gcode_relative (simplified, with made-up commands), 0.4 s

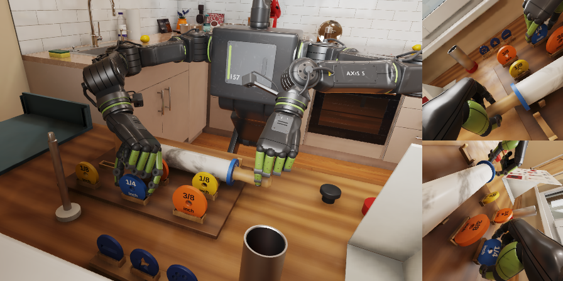R 666 -63 45, 42 0 -91, 0 100 0, 36, tips 15 12 124, 14 81 125, 6 44 66, -10 41 58, -21 40 53. L 530 158 48, 1 -9 -100, -100 1 -1, 11, tips 15 -30 124, 15 -67 125, 7 -44 69, -10 -40 61, -21 -40 55. Camera 1047 240 378, -84 -32 -44, -38 93 4

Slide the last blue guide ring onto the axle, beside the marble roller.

T1 G91 G1 X-0.5 Y-0.5 Z8.6 A0.0 B0.0 C0.0 S21.0
T1 M100 (middle) 0.0 1.0 -1.5
T1 M100 (little) -0.2 0.5 -1.1
T2 G91 G1 X0.0 Y0.0 Z0.0 A0.0 B0.0 C0.0 S0.0
T2 M100 (middle) 0.1 -0.1 -3.9
T2 M100 (ring) 0.1 -0.8 -3.5
T2 M100 (little) -1.0 -1.1 -2.9
